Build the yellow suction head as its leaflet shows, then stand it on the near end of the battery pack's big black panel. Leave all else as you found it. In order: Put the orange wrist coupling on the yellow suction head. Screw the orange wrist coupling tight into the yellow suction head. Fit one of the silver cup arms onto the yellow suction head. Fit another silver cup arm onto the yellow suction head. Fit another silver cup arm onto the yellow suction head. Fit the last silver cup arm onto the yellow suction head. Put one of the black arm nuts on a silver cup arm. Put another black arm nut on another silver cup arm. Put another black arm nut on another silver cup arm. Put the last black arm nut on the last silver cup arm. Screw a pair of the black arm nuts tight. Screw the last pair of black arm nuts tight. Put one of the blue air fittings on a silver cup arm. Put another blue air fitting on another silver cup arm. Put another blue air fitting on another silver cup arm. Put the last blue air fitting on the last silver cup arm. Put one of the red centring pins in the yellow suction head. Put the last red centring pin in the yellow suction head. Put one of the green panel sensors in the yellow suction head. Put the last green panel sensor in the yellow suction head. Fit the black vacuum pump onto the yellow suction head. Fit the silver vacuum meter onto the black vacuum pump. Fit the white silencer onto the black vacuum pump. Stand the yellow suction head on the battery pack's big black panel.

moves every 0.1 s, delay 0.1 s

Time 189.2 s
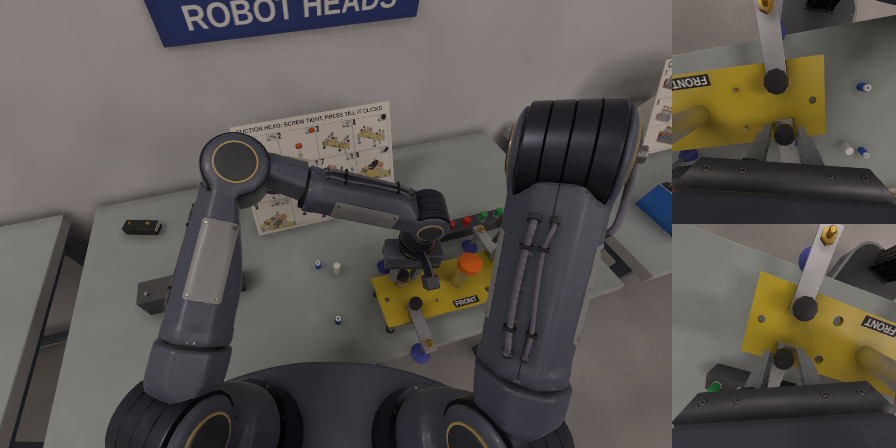C554 R598664344500600500428500430036e556552306 L538664329500600500401500487035e464581330 E501554

R499499499500446500500 L499499498500443500500
R499498499501447500500 L499499499500445500500e505489494
R499498499500445500500 L499499499500443500500
R499499499500446500500 L499500499500443500500
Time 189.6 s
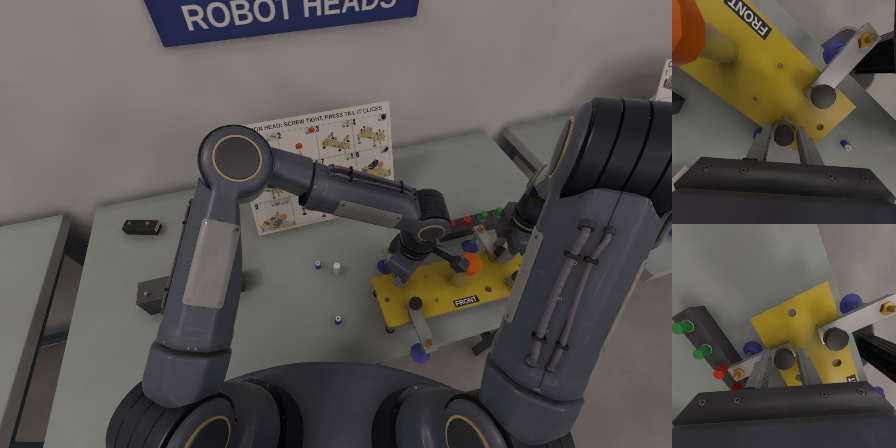C554 R598664344500600500499500400036e564549301 L538664329500600500442500418035e465576327 E501554

R499499499500447500500 L499499499500444500500e506489492
R499499499500446500500 L499499499500443500500
R499499499500446500500 L499499499500443500500
R499499499500446500500 L499499499500444500500
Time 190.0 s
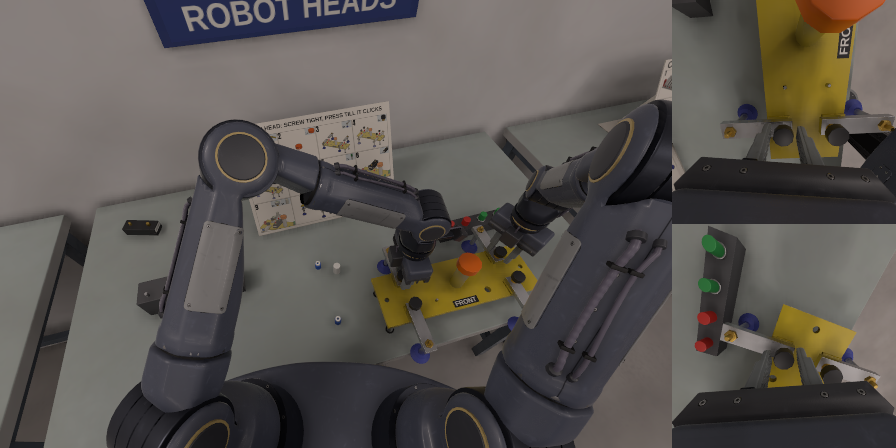C554 R598664344500600500571500430036e572549297 L538665329500600500522500402035e468571323 E501554

R499499499500446500500 L499499499500444500500e507490490
R499499499500449500500 L499499500500443500500
R499499499500469500500 L499500499500444500500
R499499499501488500500 L500499499500443500500
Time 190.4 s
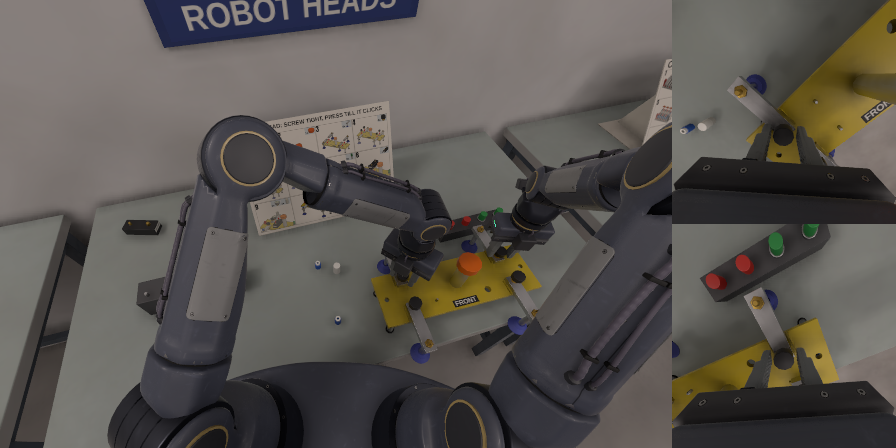C554 R598664344500600500600500506036e579549293 L538664329500600499592500460035e472564317 E501554

L499499499500444500500
R499499499 L499499500500447500500e509491488
L499499499500466500500
hold
